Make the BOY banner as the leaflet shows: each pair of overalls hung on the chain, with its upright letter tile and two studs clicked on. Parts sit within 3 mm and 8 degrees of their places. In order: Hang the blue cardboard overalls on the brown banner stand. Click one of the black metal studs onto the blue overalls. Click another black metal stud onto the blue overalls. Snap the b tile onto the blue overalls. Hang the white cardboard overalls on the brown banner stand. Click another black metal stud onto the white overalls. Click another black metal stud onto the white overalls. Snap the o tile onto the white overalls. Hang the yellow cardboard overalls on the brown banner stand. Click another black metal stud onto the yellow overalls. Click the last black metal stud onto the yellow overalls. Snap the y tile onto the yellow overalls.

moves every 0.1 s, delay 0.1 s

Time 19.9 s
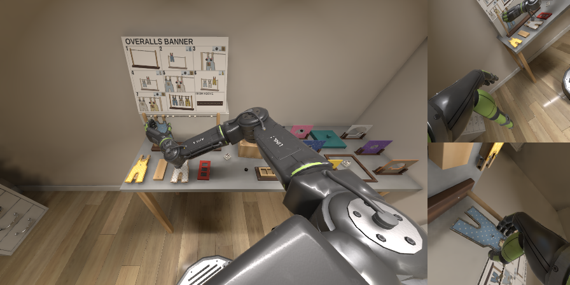C544 R439601385500495600400506500055t515511625i521580626m504581626r488580621l472579610e533567339 L358581238500600501490501400096t515512623i521394624m504394625r487393622l472396602e388569160 E470544

Rl500503500
R501499496t500501500
R501499491
R502499484e496500499
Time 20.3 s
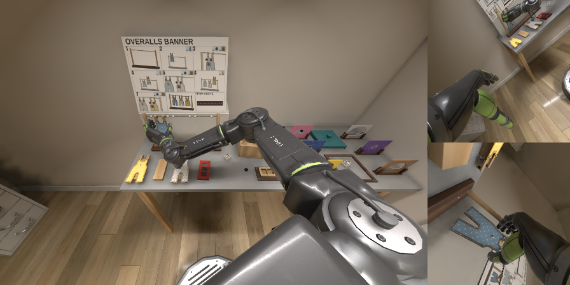C544 R439601384500495600400506500060t515509625i521584625m504584626r488584621l472587609e533567339 L358581238500600501490501400096t515512623i521394624m504394625r487393622l472396602e388569160 E470544

R502499478e496499499
R501499480
hold
hold
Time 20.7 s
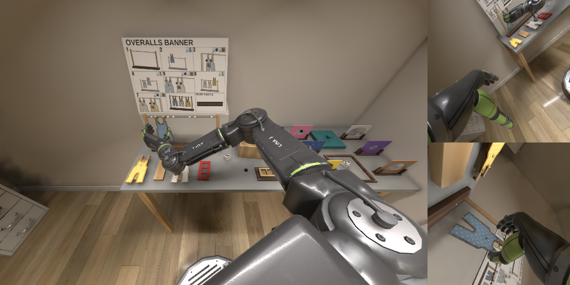C544 R439602377500495600400506500060t515509625i521584625m504584626r488584621l472587609e532568339 L358582238500600501490501400096t515512623i521394624m504394625r487393622l472396602e389569160 E470544

R502499500
hold
Rt500499500i499501500m500499500
Rt500495501i498507501m500488496r500494499l501498500
Rt500487500i496514500m501470480r500474489l503481499
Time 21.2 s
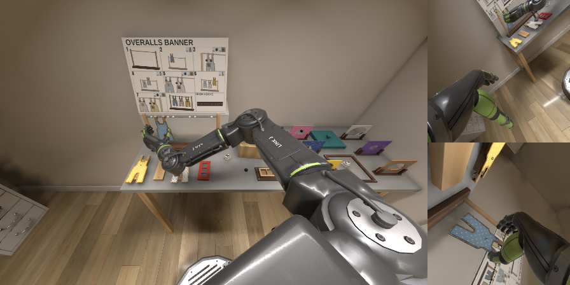C544 R439602376500495600400506500060t515509625i521584625m504584626r488584621l472587609e532568339 L358582238500600501490501400096t515512623i521394624m504394625r487393622l472396602e389569160 E470544

Rt500483499i495517498m502465462r501458465l505462487
Rt500485498i496513498m502475460r502466451l506456462
Ri498507498r502486461l503475454
Rr501498482l500494469
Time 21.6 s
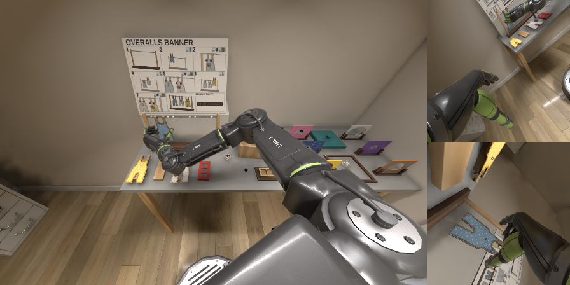C544 R439602376500495600400506500070t515490624i515605624m506544583r489540577l479539582e532568339 L358582238500600501490501400096t515512623i521394624m504394625r487393622l472396602e389569160 E470544

Rm500500494l500502488
Rr500500498l501500496
R501499496500500501500t500511501i500489500
R501499489
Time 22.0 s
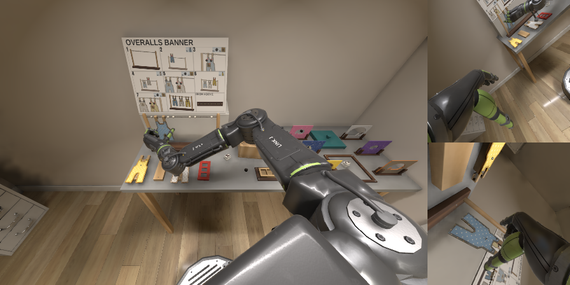C544 R439602376500495600400506500069t515488623i515602625m506544575r490540567l479539561e532568339 L358582238500600501490501400096t515512623i521394624m504394625r487393622l472396602e389569160 E470544

R507499480497500505500t500512500i500490498
R516500473492500511500t500510495i500489486
R529502474487501517500t500512489i501488483e524511501
R542504479483502522500t501512483i501490486e538511501
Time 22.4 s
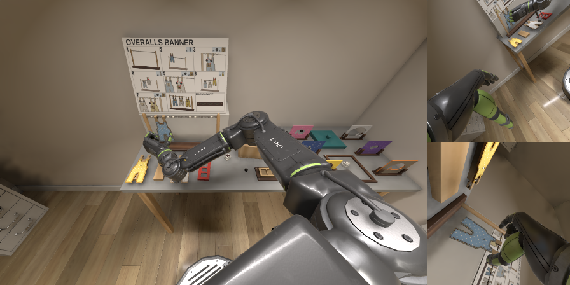C544 R443603368500501600400497500045t515504623i515585621m506544575r490540566l479539560e535571338 L358582238500600501490501400096t515512623i521394624m504394625r487393622l472396602e389569160 E470544

R548505487481504525500t501510487i501491495e545514498
R549505492480507527500t501512493i501490499e545516494
R548505495479509527500t501510498i501495500e543512492
R547505496478511526500t500504500i500496500
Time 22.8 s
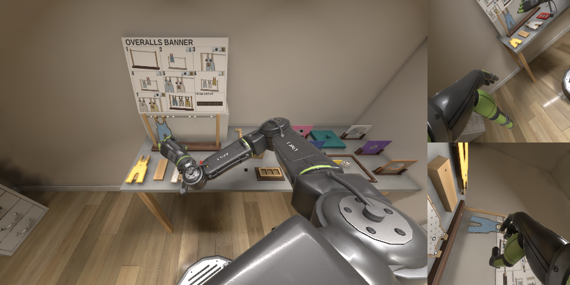C544 R464607361500533594410458514020t517521607i517570608m506544575r490540566l479539560e558577337 L358582238500600501490501400096t515512623i521394624m504394625r487393622l472396602e388569160 E470544

R545506496478514525500i500498500
R545506496479516524500t500499500
R545505496479518523500t501503500e530503489
R544505496478520521500t500501499i500498499m500500499r500500499e527499490
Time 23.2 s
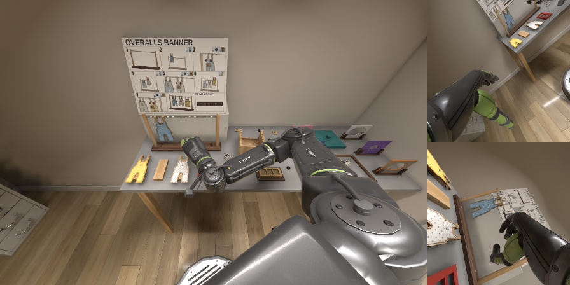C544 R481610359500559581433439544017t517524607i517568608m506544575r490540566l479539560e571581332 L358582238500600501490501400096t515512623i521394624m504394625r487393622l472396602e388569160 E470544

R544506496478521519500t500503498i501495498m500500497r500500498l500501498e526497489
R544506497479523517500t500500499i500499499m501500500r500501500l500501500
R544507496478524516500t501501501i500502501m500500501r500500501l500500501
R545507496478525514500t500501501r500500501
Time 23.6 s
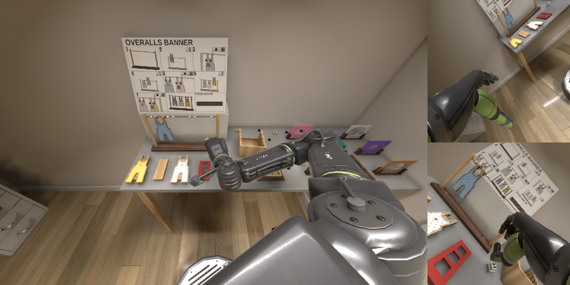C544 R501614356500582557472445579013t517526606i518564607m506543573r490540565l479539559e583579327 L357582238500600501490501400096t515512623i521394624m504394625r487393622l472396602e388569160 E470544

R546507496479526511500
R547509495479526508500
R546514495479526506500
R545521496480526504500
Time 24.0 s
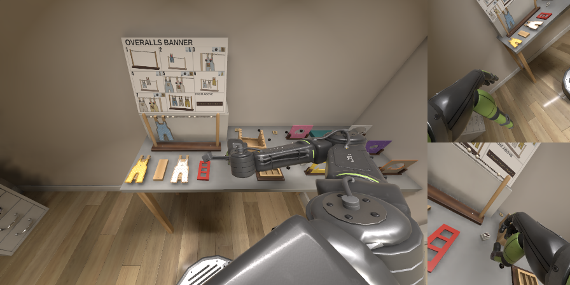C544 R521619353499596528515472595013t517527607i518567608m506543574r490540566l479539560e594574321 L357582238500600501490501400096t515512623i521394624m504394625r487393622l472396602e388569160 E470544

R537529497483522503500
R523535498488516501500
R512533499492510500500e497505501
R504524500
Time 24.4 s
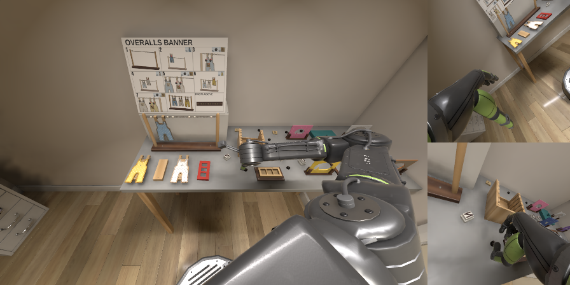C544 R536633350499600502548499588013t517527607i518567608m506543574r490540566l479539560e600572317 L357582238500600501490501400096t515512623i521394624m504394625r487393622l472396602e388569160 E470544

R501514500
hold
hold
hold
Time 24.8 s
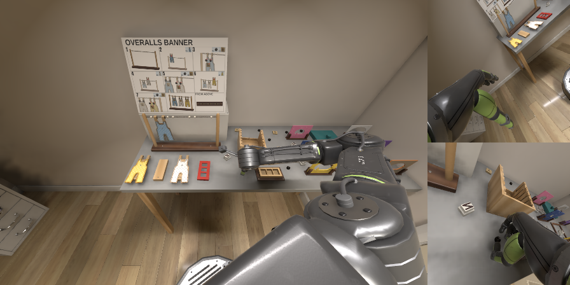C544 R537639350499600500550500587013t517527607i518567608m506543574r490540566l479539560e599573317 L357582238500600501490501400096t515512623i521394624m504394625r487393622l472396602e388569160 E470544

R501502500
R502505500500500499500
R503507500
R503507500500499500500
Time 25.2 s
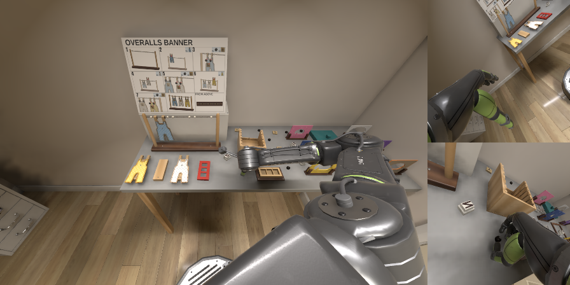C544 R538640350500600500549500587013t517527607i518567608m506543574r490540566l479539560e599574317 L357582238500600501490501400096t515512623i521394624m504394625r487393622l472396602e388569160 E470544

R502505500500499500500
R502503500
R501502500
hold
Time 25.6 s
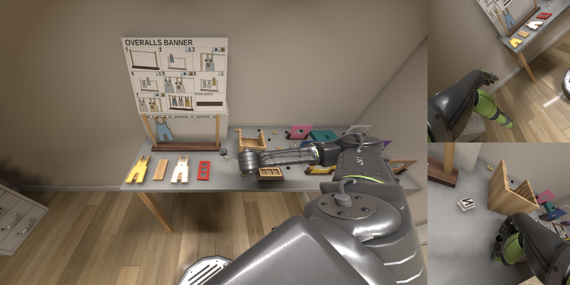C544 R538642350500600500549499587013t517527607i518567608m506543574r490540566l479539560e599574317 L357582238500600501490501400096t515512623i521394624m504394625r487393622l472396602e388569160 E470544

hold
R500499499499500500500t500499500
R500497499t500505500i500495500
Ri500495500
Ri500495500
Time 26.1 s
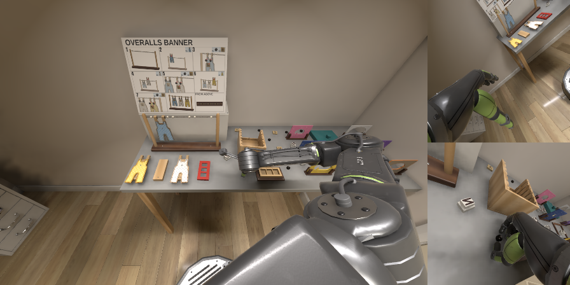C544 R538642350500600500549500587010t517529607i518565608m506543574r490540566l479539560e599574317 L357582238500600501490501400096t515512623i521394624m504394625r487393622l472396602e388569160 E470544

Ri501495500
Ri501495500
Rt501501500i501495500
Rt501500499i500499499l500500499
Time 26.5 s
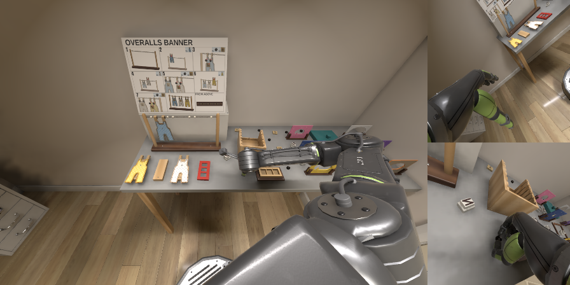C544 R538642350500600500549500587004t517532607i518560608m506543574r490540566l479539560e599574317 L357582238500600501490501400096t515512623i521394624m504394625r487393622l472396602e388569160 E470544

Rt501502498i500498498m500500498r500500498l500500498
R501498500t500505497i500496497m500500497r500500497l501500497
R501490500m500500497r500500497
R500479500501498500500t500506498i501493498m500500497r500500497l501501497
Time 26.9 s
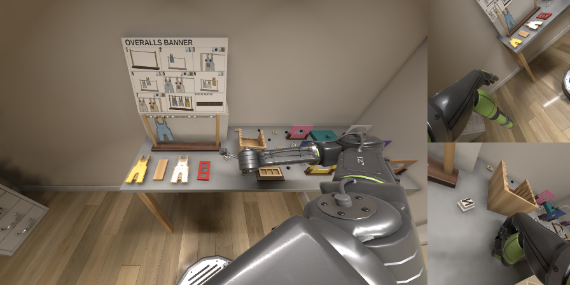C544 R538641350500600500549500587003t518533606i518559608m506544572r490540564l479539558e599574317 L357582238500600501490501400096t515512623i521394624m504394625r487393622l472396602e388569160 E470544

R495466501505489500500t500503499i501495498m500500497r500500497
R488457502510477499500t500502499i501496498m500500497r500500497l500500498
R476459503515469497500m500500497r500501497l500500498
R465468504517464495500t500503498m500500497
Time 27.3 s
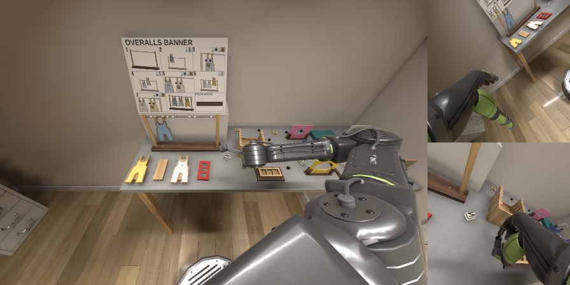C544 R534625351501599511526489596003t518533606i518559608m506544568r490540560l479540555e603568315 L357582238500600501490501400096t515512623i521394624m504394625r487393622l472396602e388569160 E470544

R458478505518462492500t500504498i501495498l500501498
R456484506519462490500i501494497m500501498r499501498
R457489506519463487500t500505498m500501498e490505509
R458491505519463484500t500506497i501493496m500501498r500501498l500501499
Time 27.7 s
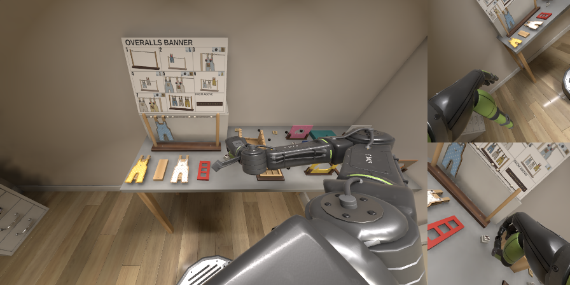C544 R516616355501592538468464588004t518533606i519559608m506544565r490541558l479541552e601569316 L357582238500600501490501400096t515512623i521394624m504394625r487393622l472396602e388569160 E470544

R458492505519464481500l500501499
R460493504519466478500r500501499l500501499
R460493504519467476500
R461494504519469474500e476497519
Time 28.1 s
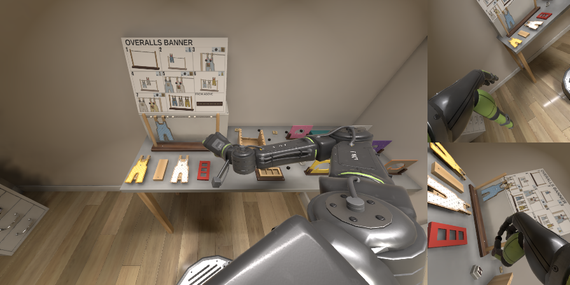C544 R497611358501577564419464546004t518533606i518559608m506545563r490542556l478542551e594572322 L357582238500600501490501400096t515512623i521394624m504394625r487393622l472396602e388569160 E470544

R461494504519471471500
R461493505519474470500
R461494505519476468500
R461494504520479466500e447482524
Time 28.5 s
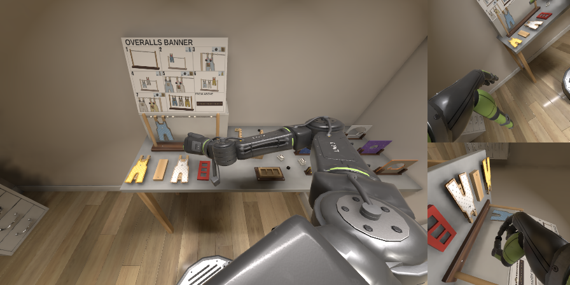C544 R479608361501555583400500501004t518533606i518559608m506545563r490542556l478542551e581570331 L358582238500600501490501400096t515512623i521394624m504394625r487393622l472396602e388569160 E470544

R461493504520482464500
R460492505519484463500
R459492505519487462500
R459492506519490462500
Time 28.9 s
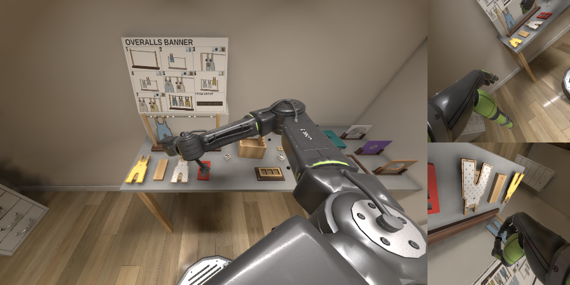C544 R459603364500524597423562485004t518533606i518559608m506545563r490542556l478542551e546558341 L358582238500600501490501400096t515512623i521394624m504394625r487393622l472396602e388569160 E470544

R457492508519493462500e420477490
R456492512518496462500e421482481
R460492520516499465500e427491474
R468494527514500471500e441499473
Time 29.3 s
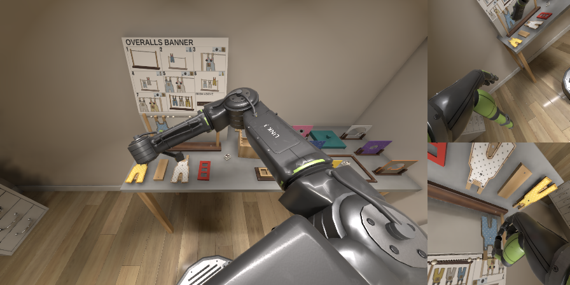C544 R442600368500500600466594500004t518533606i518559608m506545563r490542556l478542551e520552337 L358582238500600501490501400096t515512623i521394624m504394625r487393622l472396602e389569160 E470544

R483497527509500481500
R496498522504500492500
R503500513501500498500
Rt499505497m500500499r500501499
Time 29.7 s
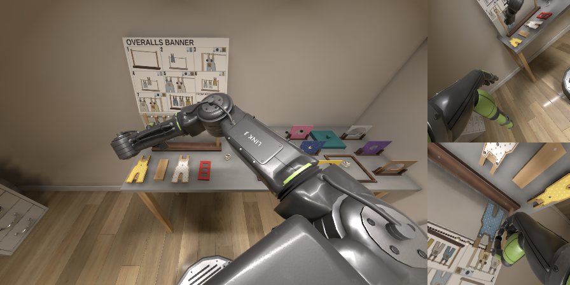C544 R435598379500488599490599511004t518533606i518559608m506545563r490542556l478542551e504552329 L358582238500600501490501400096t515512623i521394624m504394625r487393622l472396602e389569160 E470544

Rt499503499i501495498
Rt499502499i501496498m500500501r500500501l501499501
R501499500m500500502
Rm500499503r500499502
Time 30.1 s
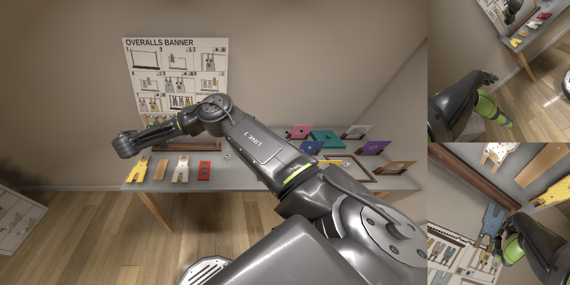C544 R435598379500489599489599511004t517533607i519559608m506545563r490543557l478541552e504552329 L358582238500600501490501400096t515512623i521394624m504394625r487393622l472396602e389569160 E470544

R502499502l500500501
R502499505499500500500
R502499507
R502498508
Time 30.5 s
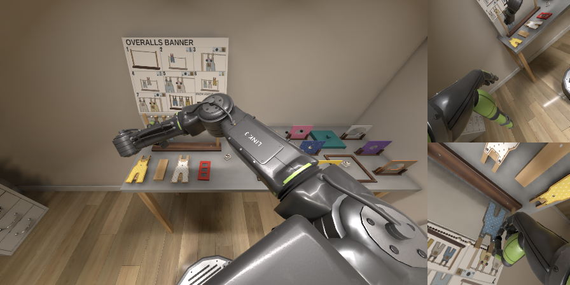C544 R435598381500489599489599511003t517533607i519559608m506544566r490542558l478541553e504552329 L358582238500600501490501400096t515512623i521394624m504394625r487393622l472396602e389569160 E470544

R502498507
R502499505
R501499504
R501499504
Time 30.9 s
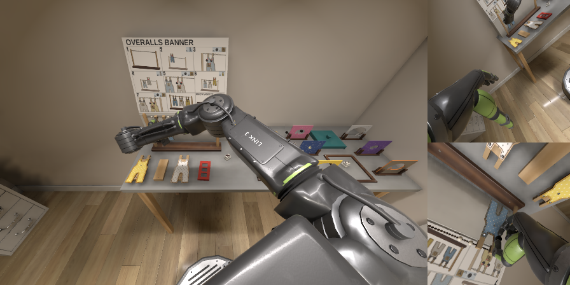C544 R435598384500489599490599510003t517533607i519559608m506544566r490542558l478541553e505553329 L358582238500600501490501400096t515512623i521394624m504394625r487393622l472396602e389569160 E470544

R501500504504500500500
R501501506512500500500
R500502507517499500500
R500502506519499500500e493522494
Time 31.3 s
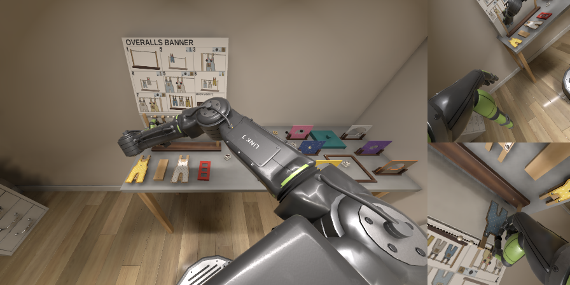C544 R435598386500478598490597522003t517533607i519559608m506544566r490542558l478541553e503554328 L358582238500600501490501400096t515512623i521394624m504394625r487393622l472396602e389569160 E470544

R501500505515500501500e497525496
R502499504507500501500t500502499e499515498
R502498504t501503498i501495497e502508500
R502498503i501494497m500501499r500501499l500500499e500503500
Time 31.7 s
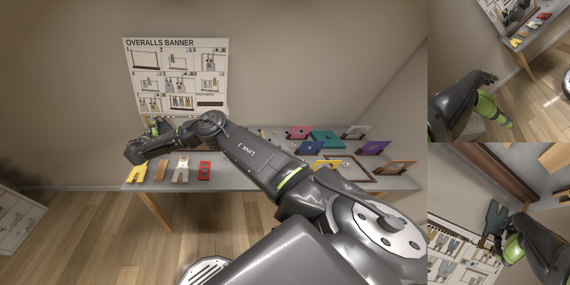C544 R435598388500461592489592538003t517533606i519559608m506544566r490542558l478541553e502563327 L358582238500600501490501400096t515512623i521394624m504394625r487393622l472396602e389569160 E470544

Rt501504498m500501498
Rt500505498i500493496r500501498
Ri501492496m500500498l500501499
Rt501511495i502488493m500499500r499500500l501500500
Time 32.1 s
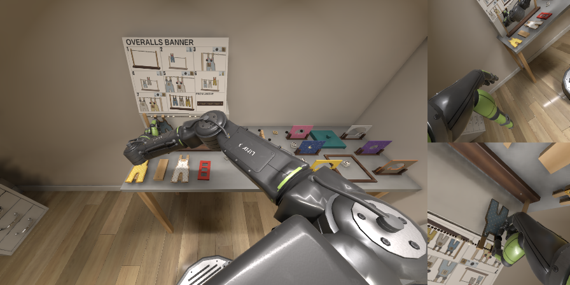C544 R435598388500461592489592539004t518533606i518559608m506545564r490543557l478541552e502563327 L358582239500600501490501400096t515512623i521394624m504394625r487393622l472396602e389569160 E470544

R502497504t502517491i504483489
R502497505m500501500
R503496507i504482489m500501499r500500499l500500499
R503495509
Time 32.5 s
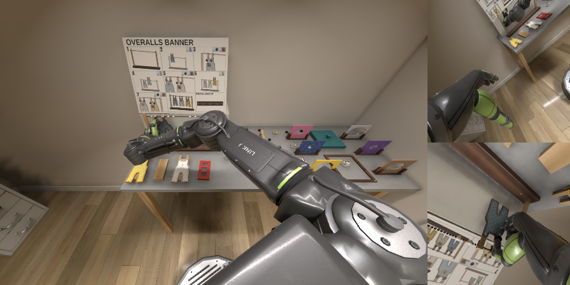C544 R434598389499461592489592538004t518533606i518559608m506545563r489543557l479541552e502563328 L358582239500600501490501400096t515512623i521394624m504394625r487393622l472396602e389569161 E470544

R503494511
R503494512
hold
R503495509
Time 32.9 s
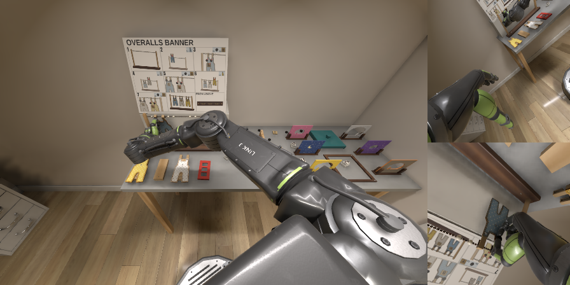C544 R434598390499462592489592538003t519534605i518559607m506545563r490543556l478541551e502563328 L358582239500600501490501400096t515512623i521394624m504394625r487393622l472396602e389569161 E470544

R503497504
R503499499
R503500496
R503500495
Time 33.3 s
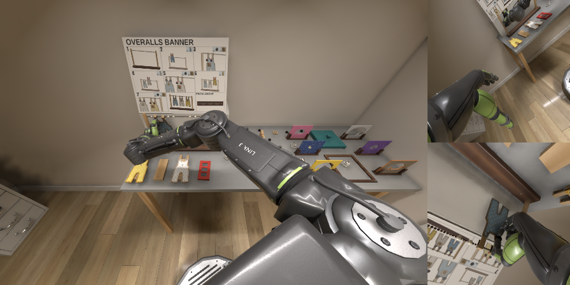C544 R435598388500461592489592538003t519534606i518558608m506545563r490543556l478541551e502563327 L358582239500600501490501400096t515512623i521394624m504394625r487393622l472396602e389568160 E470544

hold
Rt501517490l500501500
hold
hold
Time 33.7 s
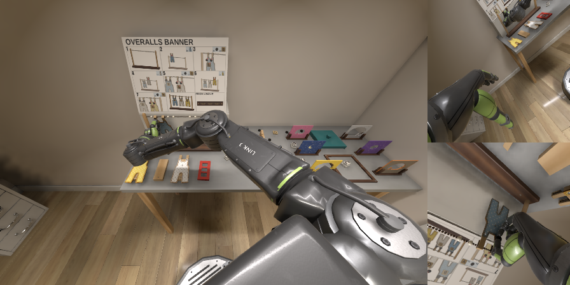C544 R435598387500462592489592538003t519534606i518558609m506545563r490543556l478542551e502563327 L358582238500600501490501400096t515512623i521394624m504394625r487393622l472396602e389569160 E470544

Rt500509496i502491495
Rt500499500i500499500l500499500
Rt500497501i500502500
Rt500496500i499504500
Rt500494500i499508499m500499503r500499502l501500501
